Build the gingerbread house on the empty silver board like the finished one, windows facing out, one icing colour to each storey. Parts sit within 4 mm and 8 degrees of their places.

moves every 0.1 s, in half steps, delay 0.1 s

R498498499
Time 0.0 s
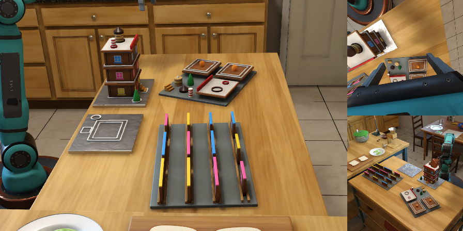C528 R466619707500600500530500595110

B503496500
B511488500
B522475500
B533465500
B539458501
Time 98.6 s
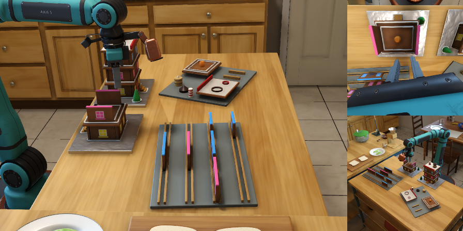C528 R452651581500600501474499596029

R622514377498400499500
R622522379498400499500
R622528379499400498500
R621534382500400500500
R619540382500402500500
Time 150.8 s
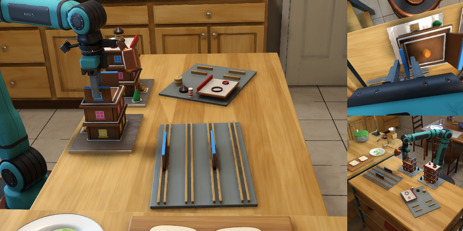C528 R435648565500600500507500600029

R536416487500516500500
R573432472500534500500
R609466459500554500500
R636510446500572500500
R650542442500584500500
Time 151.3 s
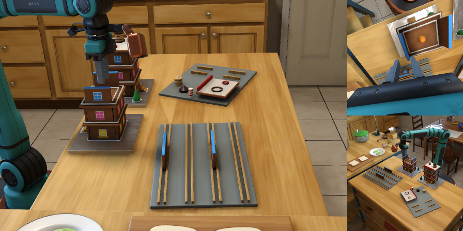C528 R446637561500600500525500597029

R653562441500590500500
R656570442500594500500
R656574442499594498500
R657574440499596498500
R655576440498594499500
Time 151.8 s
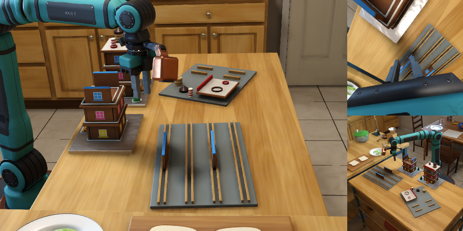C528 R476649550500600501575500566029

R654576443498594501500
R650576444500588500500
R643574446499580498500
R625566452499562498500
R605558460499542498500
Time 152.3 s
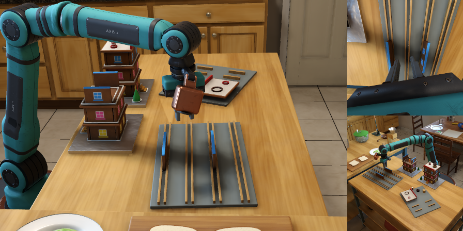C528 R505664539500600500599500513029

R579546472499524498500
R555536481
R533526490
R515516495
R506508498
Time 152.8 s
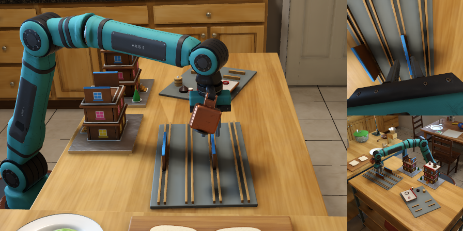C528 R519672534500600500600500498029

hold
hold
hold
R499514502
R499530502
R499546502
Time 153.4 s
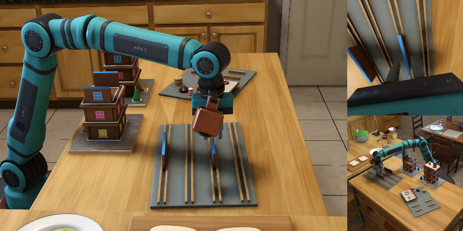C528 R519674534501600500600499498029

R499548502
R499540502
R499524502
R498512501
hold
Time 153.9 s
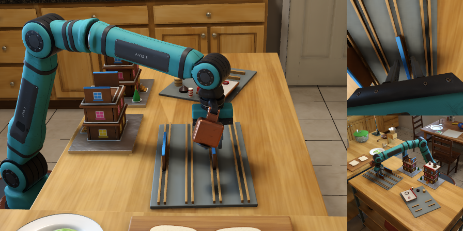C528 R519682534501600500600499498029

hold
hold
hold
R499496502501500502479
hold
hold
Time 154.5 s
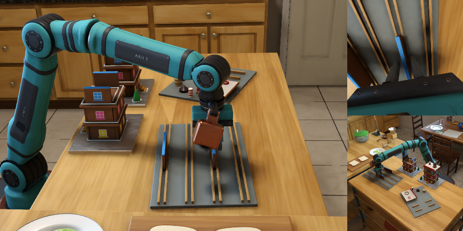C528 R519682534500600500600500498012

hold
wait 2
R498484501
R499466502499498498500
R492436507499490498500
R483412512500478500500
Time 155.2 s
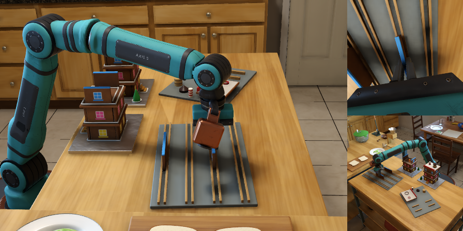C528 R519680534500600500600500499008

R468398520500456500500
R456400528500434500500
R448412535500416500500
R443426538500406500500
R439440541500402500500
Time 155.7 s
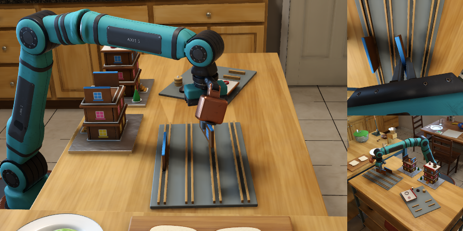C528 R513663538500600500594500533008

R437450542500400500500
R434454545500400500500
R430460546500400500500
R429464549500400500500
R427468547500402500500
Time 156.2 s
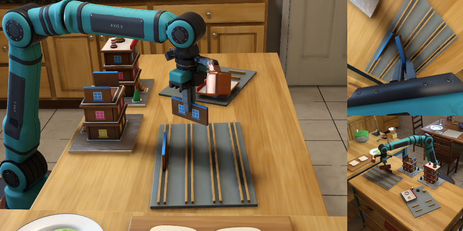C528 R501654546500600500554500584008

R427470547500402500500
R427474547500402500500
R427476549502400499500
R425478550502400499500
R425482550502400499500
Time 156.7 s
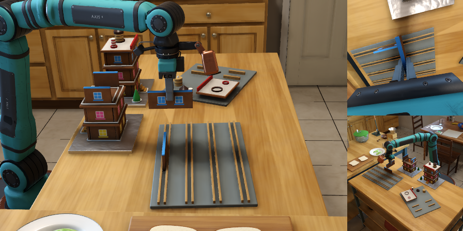C528 R487649555500600500491500600008

R425482550500400500500
R425484550500400500500
R425484550500400500500
R425484550500400500500
R423484550500402500500
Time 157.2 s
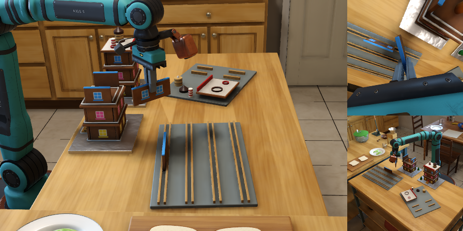C528 R473646564500600500432500573008

R419484552501402502500
R414486555501404502500
R410488556501420502500
R414492555500438500500
R428498547500462500500
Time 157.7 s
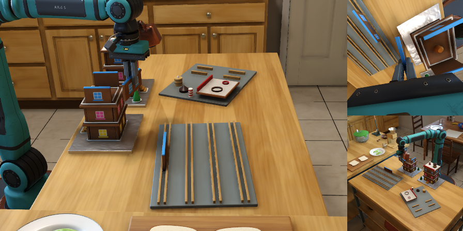C528 R457644574500600500402500520008

R446506535
R467510523
R483510512
hold
hold
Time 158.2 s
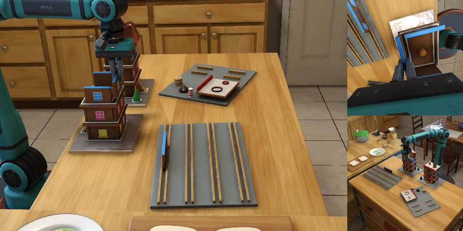C528 R449645579500600500400500508008

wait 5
R496500501
R494504502
R492508500500498500500
R490510501
R490512501
